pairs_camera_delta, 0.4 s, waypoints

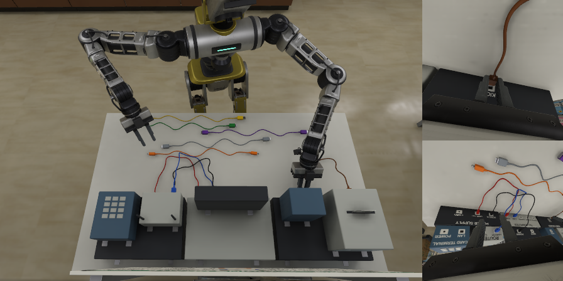R -249 -1 985, 31 80 50, 85 -47 23, 33. L 382 203 1040, 0 88 48, 100 0 -1, 17. Base. Camera 1864, -1 -44 -90

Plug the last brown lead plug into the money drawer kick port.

R: position x=+0 y=+0 z=+0 rotation rx=+0.0 ry=-0.2 rz=+0.3 | L: position x=+1 y=+5 z=-3 rotation rx=+0.1 ry=+0.2 rz=+0.4 grip=-17 | base forward=+0 left=+0 turn_left=+0.0
